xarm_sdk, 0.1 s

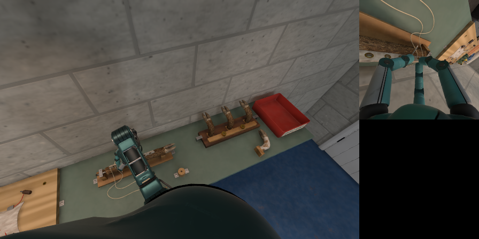R 283 365 131, -32 48 -82, -55 61 57, 9, tips 0 -22 152, 7 4 152, -8 5 153. Base. Head 17 54. Camera 100 22 860, 56 17 -81, 30 -96 0
arm.set_servo_cartesian([282.9, 365.1, 130.6, 145.0, 3.7, -140.6])
arm.set_gripper_position(53)
arm.move_thumb(0.0, -21.5, 152.4)
arm.move_index(6.9, 4.0, 152.2)
arm.move_middle(-8.0, 4.6, 153.4)
base.move(0.0, 0.0, 0.0)
head.move(17.2, 53.9)

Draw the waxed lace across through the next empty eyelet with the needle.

arm.set_servo_cartesian([275.6, 359.7, 114.6, 144.3, 0.7, -140.6])
arm.set_gripper_position(47)
arm.move_thumb(0.0, -21.7, 153.0)
arm.move_index(5.7, 3.4, 151.8)
arm.move_middle(-6.4, 4.1, 152.7)
base.move(-0.1, 0.0, 0.0)
